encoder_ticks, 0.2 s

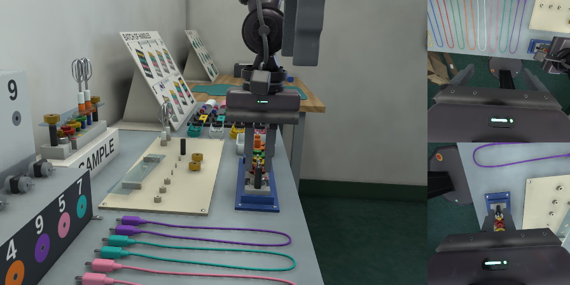R joints 89 21 -115 105 -65 -8 83, 390 -59 871, 0 0 -100, 100 -1 0, 19. L joints 153 18 -147 132 -33 28 -172, 366 131 1064, 0 0 -100, 0 -100 0, 110. Torso joints 791. Base. Camera 416 529 1082, 8 -95 -29, -100 -9 2
3059,2289,734,3242,1308,1958,2990,19,3786,2254,378,3547,1670,2371,86,110,791,0,0,2048

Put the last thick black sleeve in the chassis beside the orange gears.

3110,2307,760,3287,1272,1999,3017,19,3794,2256,380,3548,1668,2379,86,110,786,0,0,2048
